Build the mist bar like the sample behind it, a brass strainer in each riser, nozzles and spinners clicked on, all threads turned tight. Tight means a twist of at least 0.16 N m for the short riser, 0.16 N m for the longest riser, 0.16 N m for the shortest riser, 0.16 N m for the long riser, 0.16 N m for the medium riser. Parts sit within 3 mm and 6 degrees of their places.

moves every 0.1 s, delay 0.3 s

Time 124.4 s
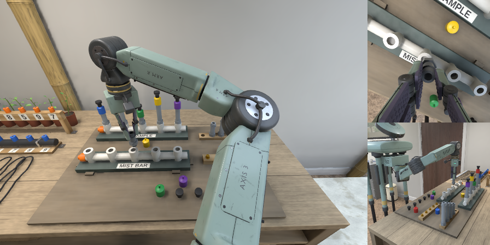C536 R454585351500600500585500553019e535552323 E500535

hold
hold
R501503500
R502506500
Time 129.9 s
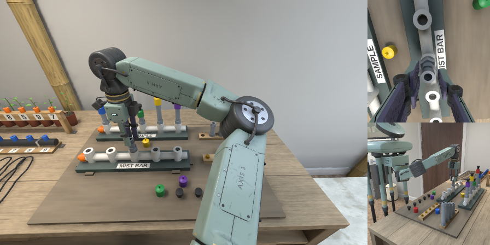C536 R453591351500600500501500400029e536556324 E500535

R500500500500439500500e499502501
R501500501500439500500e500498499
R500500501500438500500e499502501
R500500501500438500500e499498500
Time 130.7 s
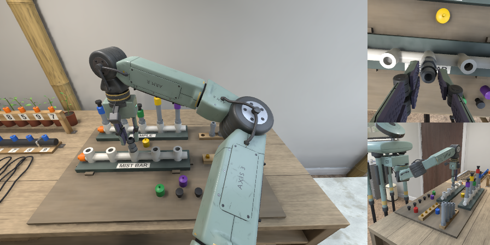C536 R453591351500600500595500532029e536556324 E500535

hold
hold
hold
hold
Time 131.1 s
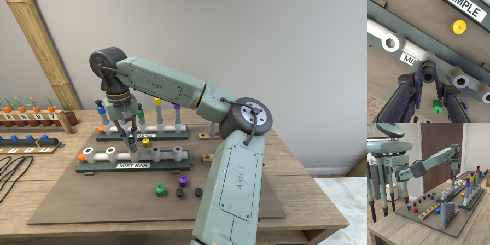C536 R453591351500600500585500552019e536557325 E500535

R500500500500524500500
R500500499500549500500e503481491
R500500499500562500500
R500500499500561500500
R500500499500563500500e500486493
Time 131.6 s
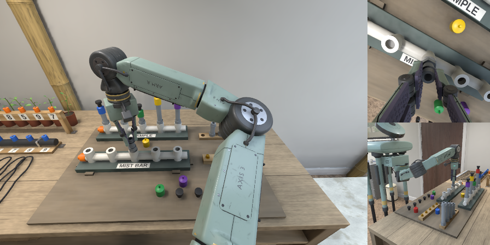C536 R453591351500600500595500532019e536554323 E500535

R499500500500562500500e499492496
R499500500500562500500e499499500
R499500500500562500500e499500500
R499500500500562500500e499501501
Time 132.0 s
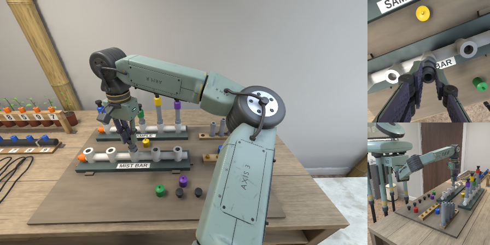C536 R453591351500600500590500456019e537548320 E500535

R499500500500562500500e499501501
R500500500500562500500e499498500
R500500500500562500500e499501501
R500500500500563500500e499499500
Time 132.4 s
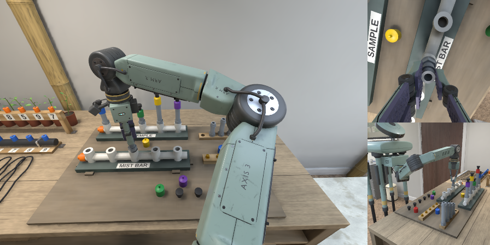C536 R453591351500600500523500403019e537548320 E500535

R500500500500563500500e499501501
R500500500500562500500e499501501
R500500500500561500500e499500500
R500500500500562500500e500502501
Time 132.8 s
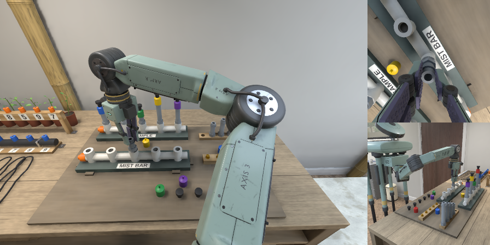C536 R453591351500600500438500421019e537548320 E500535

R500500500500562500500e500498499
R500500500500562500500e500500500
R500500500500562500500e500500500
R500500500500562500500e501501500
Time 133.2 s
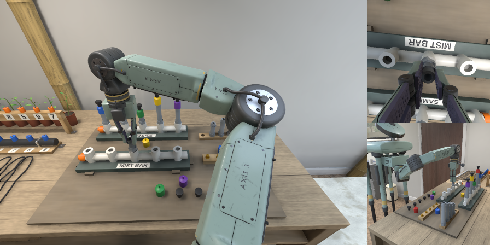C536 R453591351500600500400500498019e536548320 E500535

R500500500500559500510
R500500500500538500500e501493496
hold
R500500500500502500500
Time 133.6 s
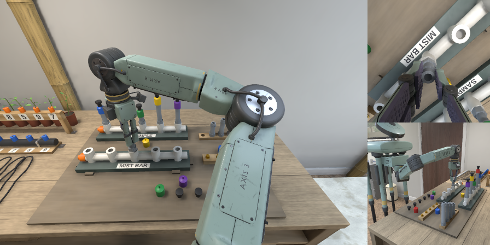C536 R453591351500600500435500576019e536548320 E500535

R500500500500496500500
R500500500500475500500
R500500500500453500500
R500500500500441500500
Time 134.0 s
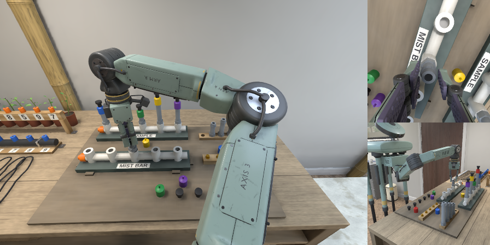C536 R453591351500600500464500593029e536546319 E500535

R500500500500439500500
R500500500500437500500
R500501500500437500500e499509504
R500501500500438500500
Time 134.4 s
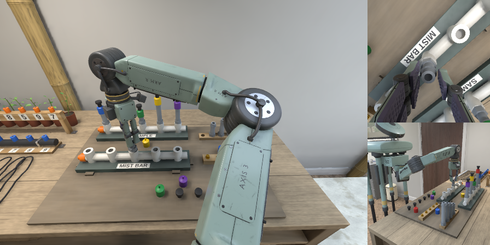C536 R453591351500600500421500561029e536551322 E500535

R500500499500439500500e500500500
R500500500500439500500e500500500
R500499500500438500500e501496498
R500500500500438500500e500502501
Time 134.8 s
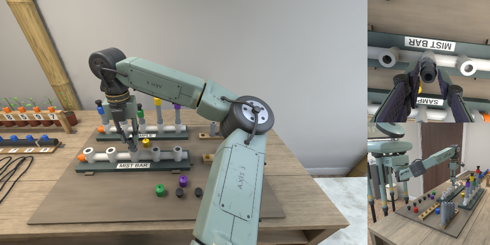C536 R453591351500600500403500475029e536557325 E500535

R500500500500437500500e501498499
R500500500500437500500e501499499
R501500500500438500500e501497498
R501500500500438500500e501500499
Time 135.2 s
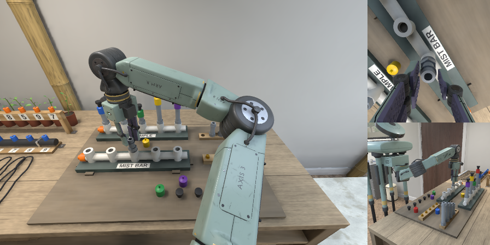C536 R453591351500600500457500410029e536556325 E500535

R501500500500438500500e500500500
R500500500500437500500e500502501
R500500500500439500500e499501501
R500500500500439500500e500500500
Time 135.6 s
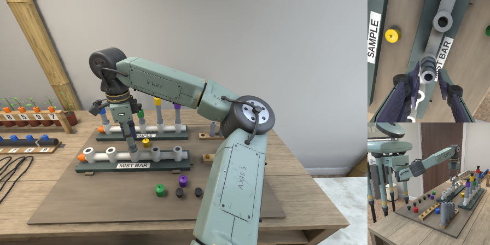C536 R453591351500600500543500410029e536556324 E500535

R500500500500437500500e500499500
R500500501500437500500e500499500
R500500501500442500486e500498499
R500500500500463500500
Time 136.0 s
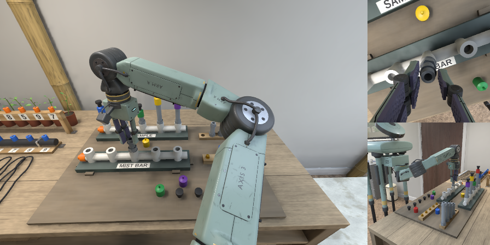C536 R453591351500600500597500477029e536556324 E500535

R500500500
R500500500500497500500
hold
hold
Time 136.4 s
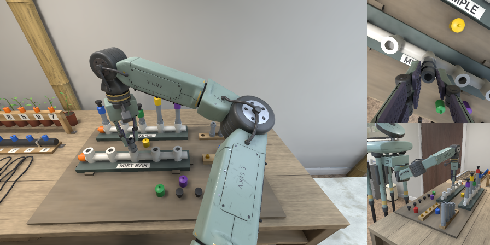C536 R453591351500600500585500552019e536556324 E500535

hold
hold
R500500500500525500500
R500500500500550500500
R500500500500562500500
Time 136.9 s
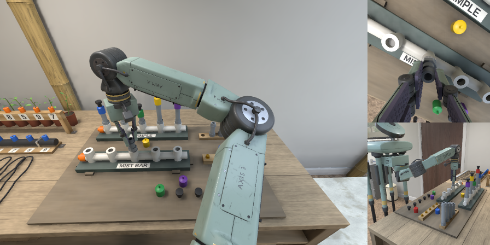C536 R453591351500600500585500553019e536556324 E500535

R500500500500561500500
R500500500500562500500e500489494
R500500500500562499500e499494497
R499500500500563499500e499498500
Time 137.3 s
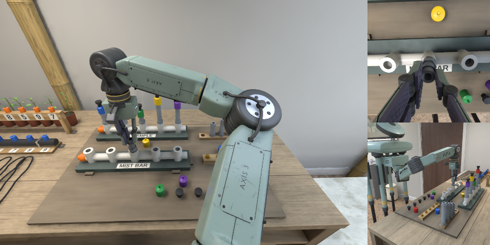C536 R453591351500600499599500488019e537551322 E500535

R500500500500563500500e500500501
R500500500500562500500e500499499
R500500500500562500500e499500500
R500500500500561500500e499499500
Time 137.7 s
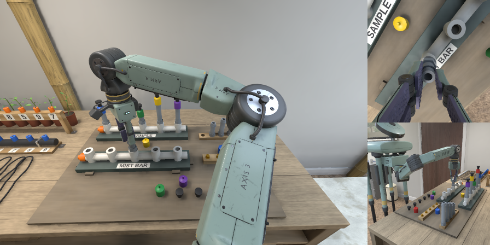C536 R453592351500600500554500416019e537548320 E500535

R500500500500563500500e499501501
R500500500500562500500e499501501
R500500500500563500500e499499500
R500500500500561500500e499501501
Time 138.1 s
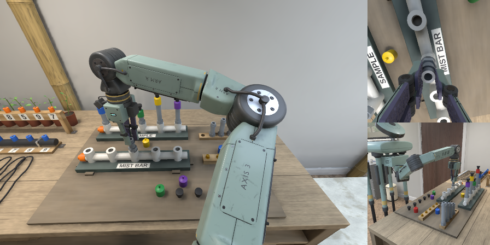C536 R453591351500600500458500409019e537547320 E500535

R500500500500562500500e499499500
R500500500500563500500e499501501
R500500500500562500500e500499500
R500500500500562500500e500501501
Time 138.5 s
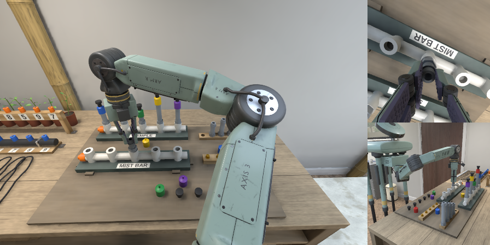C536 R453591351500600500406500465019e537548320 E500535

R500500500500562500500e500502501
R500500500500562500500e500499499
R500500500500558500510
R500500500500537500500
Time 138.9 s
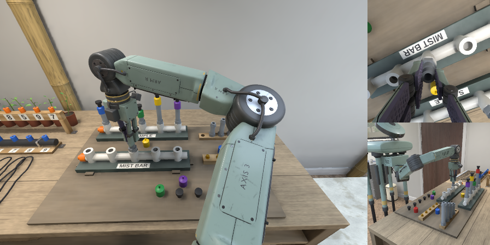C536 R453592351500600500420500560019e536548320 E500535

hold
hold
R500500499500500500500
hold
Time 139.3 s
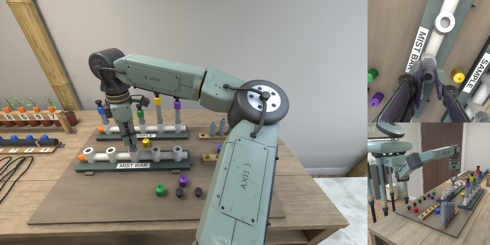C536 R453592351500600500464500593019e536545319 E500535

hold
hold
R500500501500496500500
R500500501500476500500
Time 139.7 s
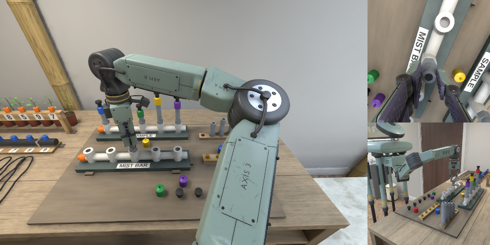C536 R453592351500600500464500593027e536544318 E500535

R499500500500454500500
R500501500500442500500e500525513
R500501500500440500500
R500500500500441500500
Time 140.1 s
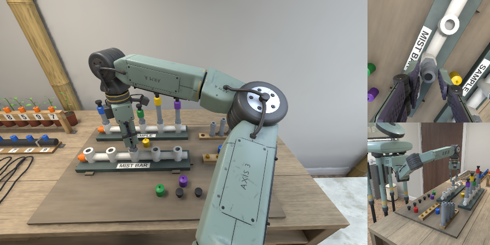C536 R453591351500600500444500583029e536546319 E500535

R500500499500439500500e498511505
R500500499500440500500e499505502
R500500500500440499500e500499500
R500500500500439500500e499500501
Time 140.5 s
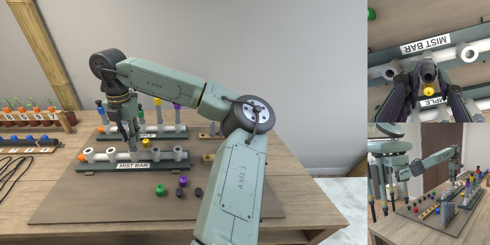C536 R453592351500600500401500512029e536555324 E500535

R500500500500439500500e500500500
R501500500500440500500e500501500
R500500500500440500500e500497499
R500500500500439500500e500500500
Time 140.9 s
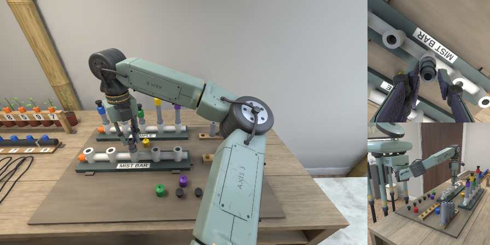C536 R453592351500600500427500432029e536556325 E500535

R501500500500440500500e501499499
R501500500500440500500e500501500
R500500500500440500500e500498499
R500500500500439500500e499501501
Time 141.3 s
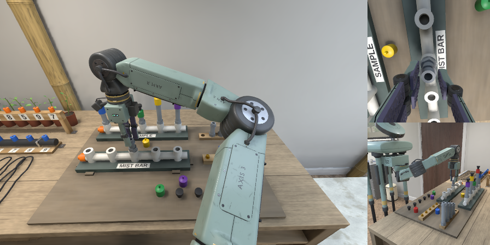C536 R453592351500600500505500400029e536556324 E500535

R500500500500440500500e500499500
R500500500500439500500e500502501
R500500500500439500500e500498499
R500500501500440500500e500500500
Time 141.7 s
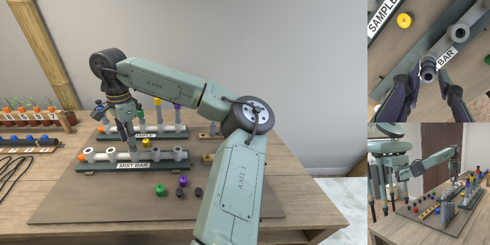C536 R453592351500600500585500447029e536556324 E500535

R500500501500439500500e499502501
R500500500500439500500e501501500
R500500500500443500500
R500500500501463500500
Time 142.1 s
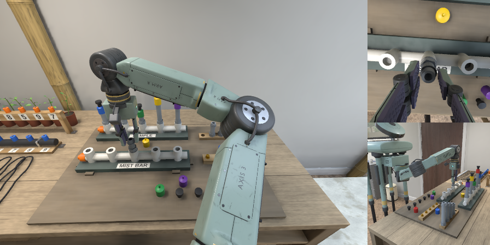C536 R453592351500600500598500519029e536556324 E500535

R500501500500486500500
R500500500
hold
R500500500500500500480
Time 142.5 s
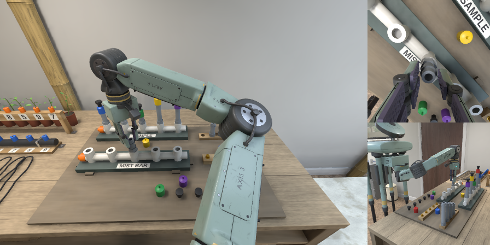C536 R453592351500600500566500575029e536558325 E500535

hold
hold
hold
hold
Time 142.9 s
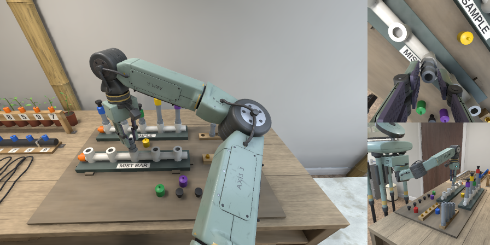C536 R453592351500600500565500576026e536558325 E500535

hold
hold
hold
R500500500500504500500
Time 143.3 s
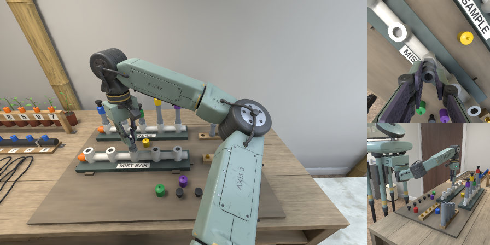C536 R453592351500600500565500576019e536559325 E500535

R500500500500524500500
R500500500500545500500
R500500500500556500500e502478490
R500500500500558500500
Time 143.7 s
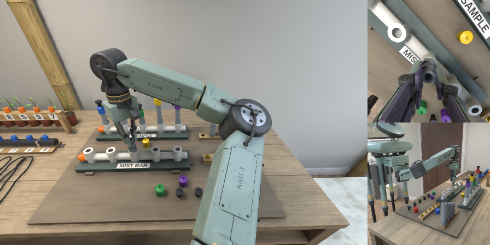C536 R453592351500600500569500572018e536558325 E500535

R500500500500558500500
R500500500500557500500e500491495
R500500500500558500500e500494497
R500500500500558500500e500500500
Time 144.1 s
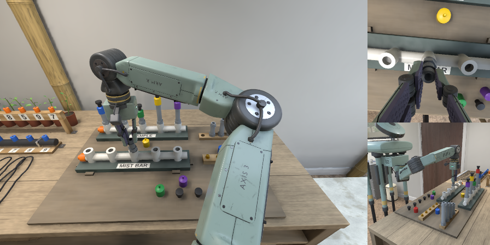C536 R453592351500600500600500501018e537551322 E500535

R500500500500558500500e500500500
R500500500500558500500e499503502
R500500500500558500500e500498499
R500500500500558500500e500499500
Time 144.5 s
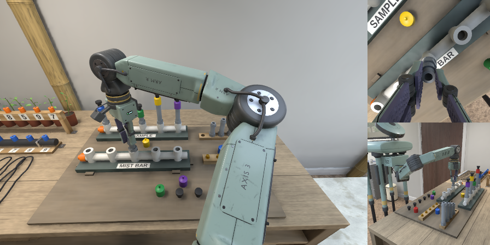C536 R453592351500600500568500427018e537548320 E500535

R500500500500558500500e499502501
R500500500500559500500e499501501
R500500500500558500500e499500500
R500500500500559500500e500498499
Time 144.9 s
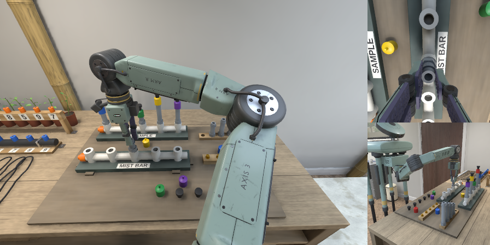C536 R453592351500600500492500400018e537548320 E500535

R500500500500559500500e500499500
R500500500500559500500e500498499
R500500500500558500500e500503502
R500500500500559500500e500499499
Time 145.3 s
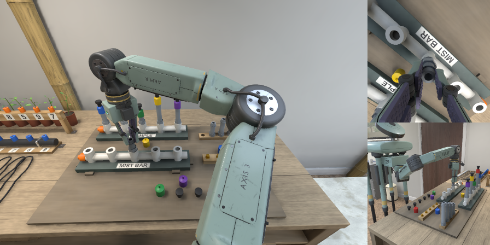C536 R453592351500600500420500440018e537548320 E500535

R500500500500558500500e500500500
R500500500500557500500e500500500
R500500500500557500500e500502501
R500500500500556500500e500497498
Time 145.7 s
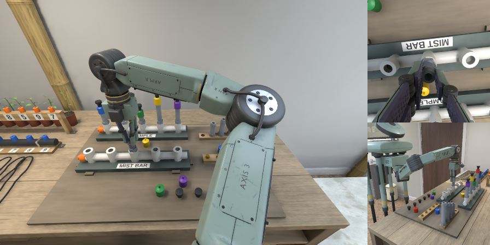C536 R453592351500600500402500519018e536548320 E500535

R499500500500548500500e500502501
R500500500500534500500e500504502
R500500500500519500500
hold
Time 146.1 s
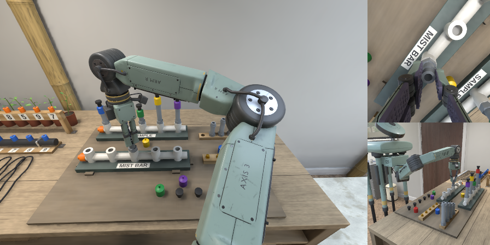C536 R453592351500600500444500583019e536548320 E500535

hold
hold
R500500500500501500513
hold
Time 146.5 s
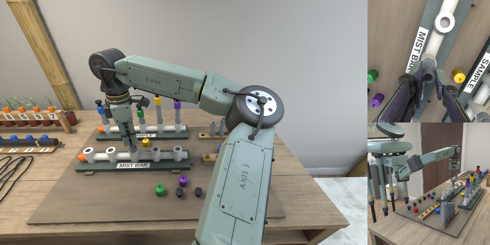C536 R453592351500600500463500593018e536548321 E500535

hold
hold
hold
hold
R500496500
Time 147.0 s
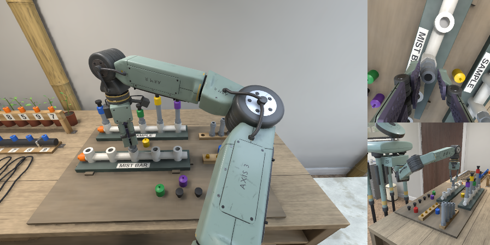C536 R453592351500600500464500593031e536548321 E500535

R500490500
R505483502500497500504
R514479506500492500500
R527482513500482500500
R540490519500468500500
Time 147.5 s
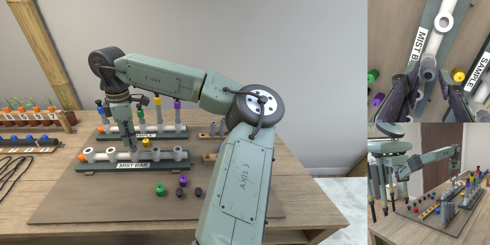C536 R453590351500600500464500593031e536547320 E500535

R546497522500458500500
R546501521500452500500e525517493
R543503519500449500500e522511491
R539505517500450499500e519502488
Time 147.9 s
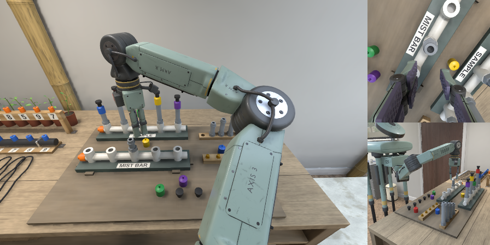C536 R466583357500600500436500576035e544551318 E500535

R537506517500449499500e517499487
R535505517500450499500e514499488
R535505516500450500500e513502490
R536505516500449500500e513503490
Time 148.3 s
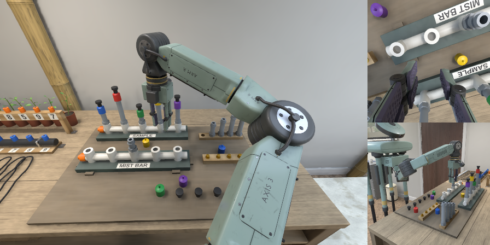C536 R483585365500600500401500515035e552554313 E500535

R536506517501449500500e512506493
R537506517501450500500e510502492
R540507518500450500500e510505493
R543507520500450500500e508502493
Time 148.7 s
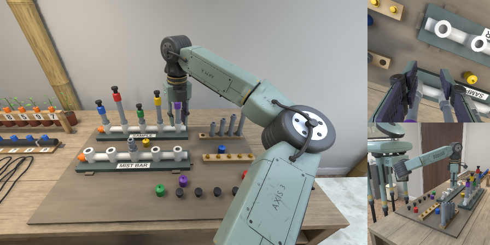C536 R496586371500600499411499454035e556555310 E500535

R547508522500454500500e506501495
R548508522501461499500
R541508519501474499500
R533508515501487499500
